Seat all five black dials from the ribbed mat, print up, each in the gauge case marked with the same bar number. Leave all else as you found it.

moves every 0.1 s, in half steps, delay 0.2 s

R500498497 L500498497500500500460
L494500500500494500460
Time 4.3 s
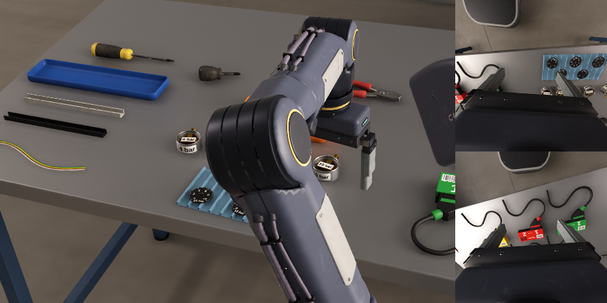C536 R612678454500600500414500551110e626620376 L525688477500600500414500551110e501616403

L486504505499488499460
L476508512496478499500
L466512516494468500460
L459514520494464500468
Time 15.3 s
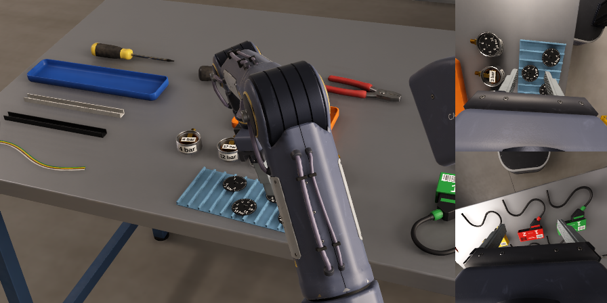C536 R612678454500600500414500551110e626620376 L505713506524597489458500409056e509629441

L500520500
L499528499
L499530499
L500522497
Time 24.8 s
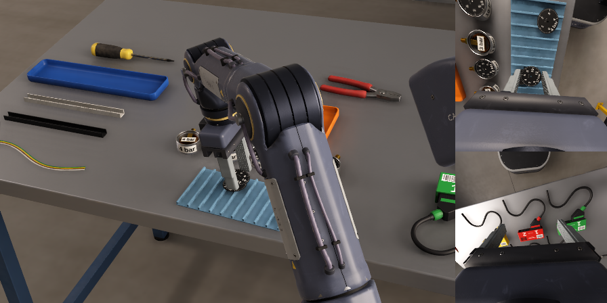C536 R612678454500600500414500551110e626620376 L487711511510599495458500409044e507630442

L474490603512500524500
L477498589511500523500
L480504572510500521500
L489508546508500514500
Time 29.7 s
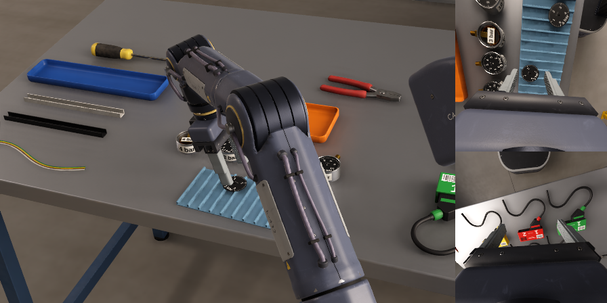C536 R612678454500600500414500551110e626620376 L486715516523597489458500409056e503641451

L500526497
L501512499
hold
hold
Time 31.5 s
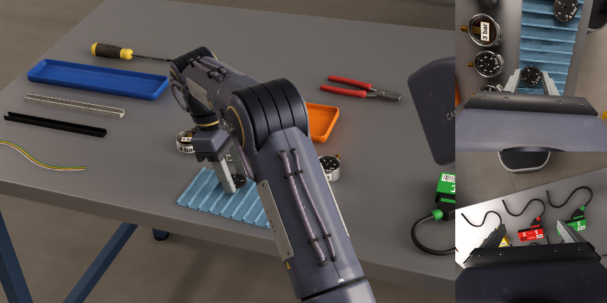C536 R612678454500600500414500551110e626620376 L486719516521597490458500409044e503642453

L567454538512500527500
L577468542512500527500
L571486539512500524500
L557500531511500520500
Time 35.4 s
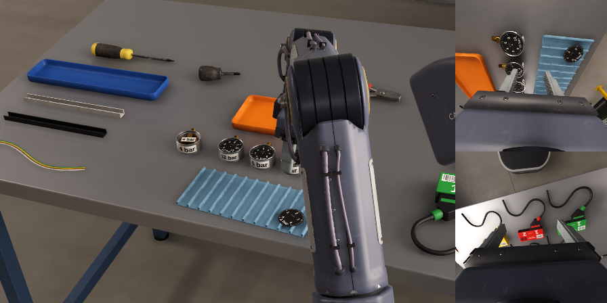C536 R612678453500600500414500551110e626620376 L511709514484598508458501409056e520624436

L489510422503500506500
L493514440501500504500
L496516462501500504500
L499514482
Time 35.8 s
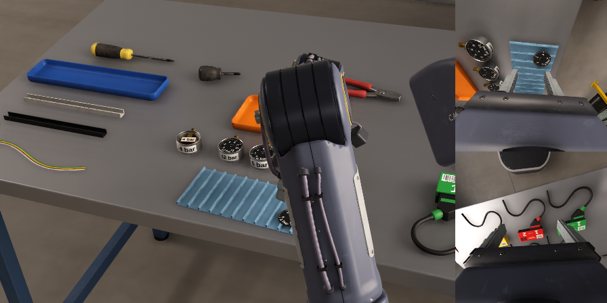C536 R612678453500600500414500551110e626620376 L509710497479597511458501409056e513618421

hold
hold
L500498497
hold
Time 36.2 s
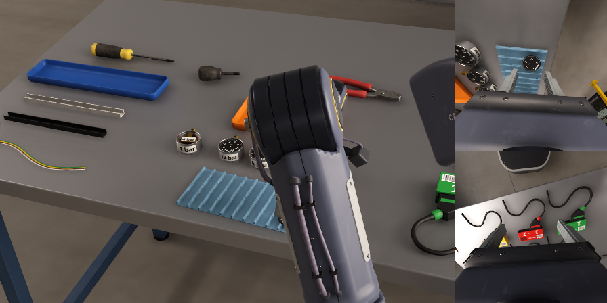C536 R612678454500600500414500551110e626620376 L508713492477597511458500409056e511617418

L500500497
L501508499
L501520499
L500528497
L500532497
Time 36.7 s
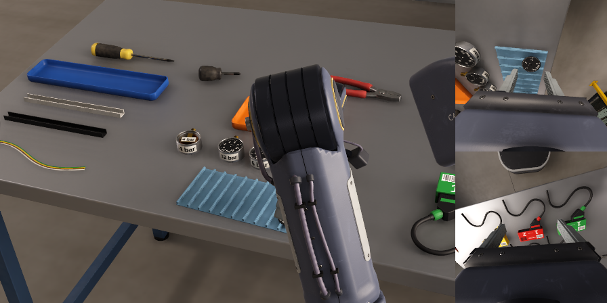C536 R612678454500600500414500551110e626620376 L508715492477597511458500409056e511617418

L501524499
L501514499
hold
hold
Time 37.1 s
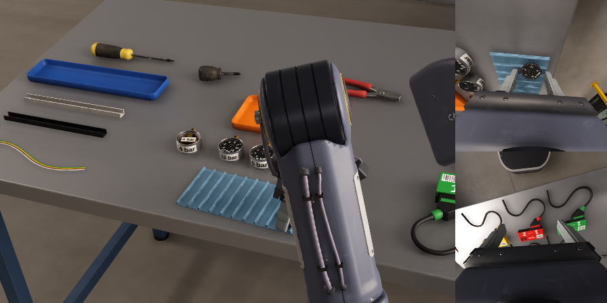C536 R612678454500600500414500551110e626620376 L508721492477597511458500409056e514618422

L500498497500500500484
hold
hold
hold
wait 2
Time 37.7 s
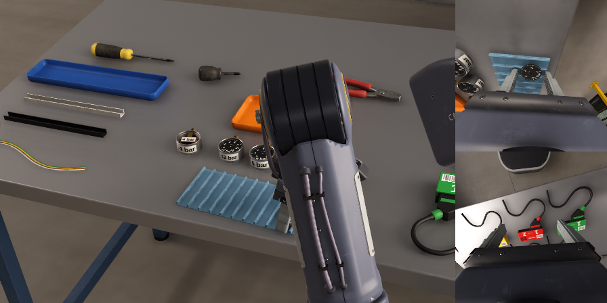C536 R612678454500600500414500551110e626620376 L508722492477597511458500409055e514618422

hold
L500498497501500501494
hold
hold
L494480506500498503500
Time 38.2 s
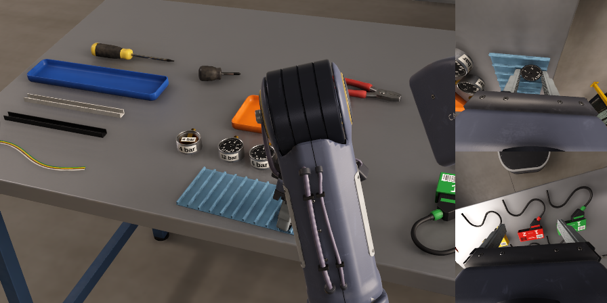C536 R612678454500600500414500551110e626620376 L508722492477597511458500409044e514618422

L486464517503498506500
L468458536505500511500
L451460553507502516500
L441466565507500516500
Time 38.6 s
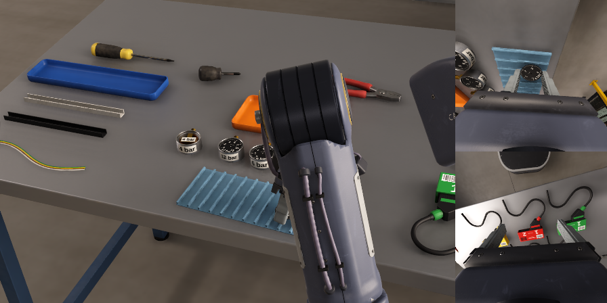C536 R612678454500600500414500551110e626620376 L506718494475596512458500409044e514618422

L435472574508500517500
L432478577508500517500
L432482577510500516500
L432486577510500516500
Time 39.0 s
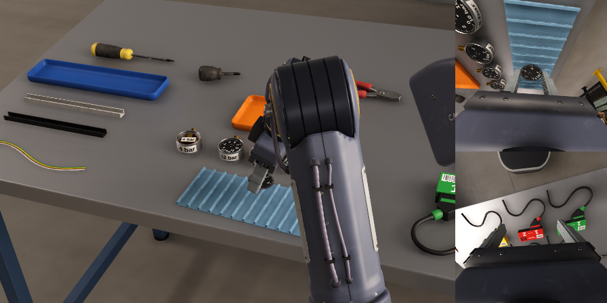C536 R612678454500600500414500551110e626620376 L494711508464592516458499409044e517620429

L432488577508500517500
L431492578508502517500
L431494578510502516500
L434496578510500516500
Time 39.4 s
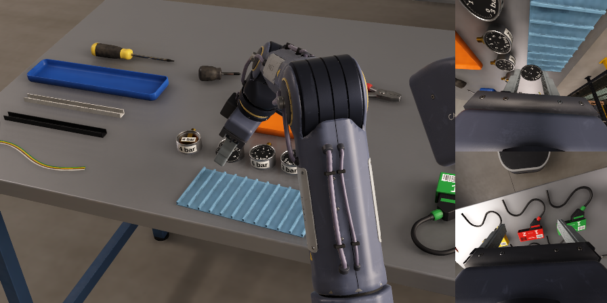C536 R612678454500600500414500551110e626620376 L479708525453586521459500409044e521627441

L435498577508500517500
L442502567507500516500
L451504553507502513500
L468504533507502510500
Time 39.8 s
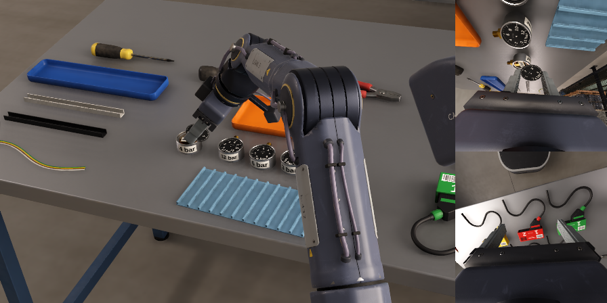C536 R612678454500600500414500551110e626620376 L465708542444579525459499409044e520640455

L484504518
L494500506503500503500
hold
L501496499
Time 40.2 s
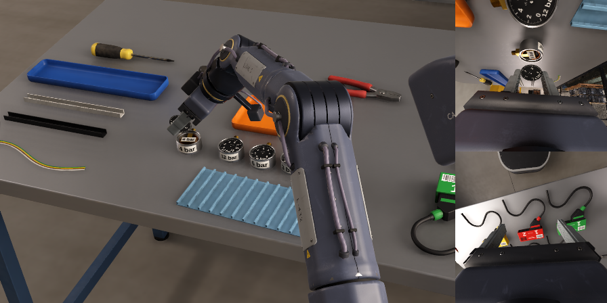C536 R612678454500600500414500551110e626620376 L457709551439574528458500409044e518648461

hold
L503500497
L504506496
L507512496
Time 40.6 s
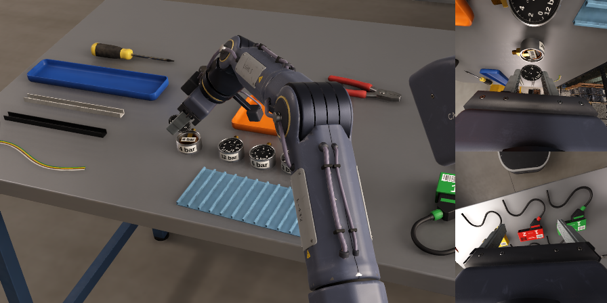C536 R612678454500600500414500551110e626620376 L457709551438573529458500409044e518648462

L510516496
L510518496
L510514496
L509510494
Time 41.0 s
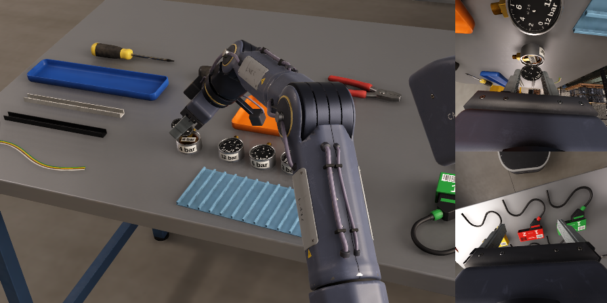C536 R612678454500600500414500551110e626620376 L458712551438573529458500409044e519649462

L507504493
L509500494
L509498494
L507498493
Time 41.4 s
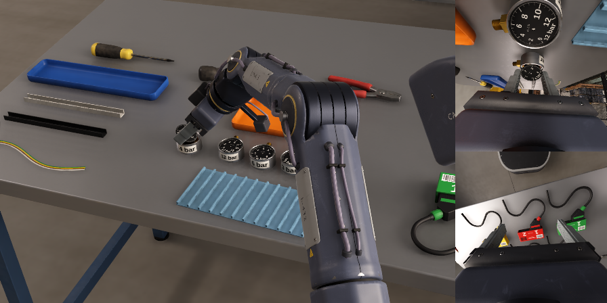C536 R612678454500600500414500551110e626620376 L460715550438573529458500409044e521649462

hold
L503496497
hold
hold
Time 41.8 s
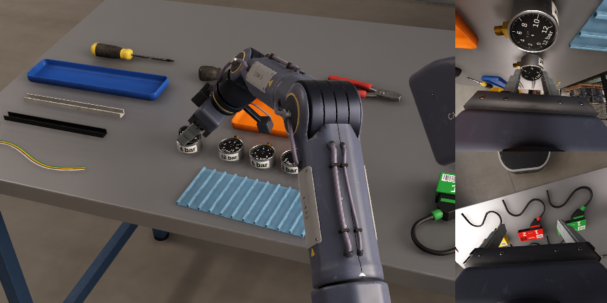C536 R612678454500600500414500551110e626620376 L461715550438573529458500409044e522648462

L501498496500500500510
L501498496500500500509
hold
hold
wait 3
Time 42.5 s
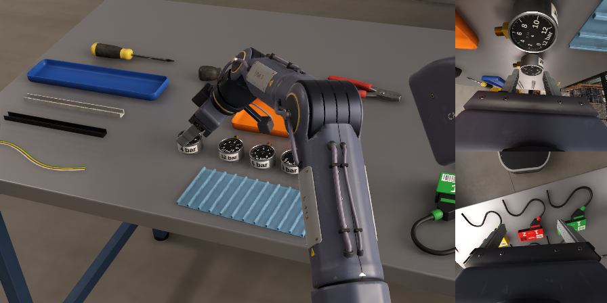C536 R612678454500600500414500551110e626620376 L461715549438573529458500409053e522648462

hold
L500478494497500494517
L497458489495500486500
L491440476490500479500
L488430464488500473500
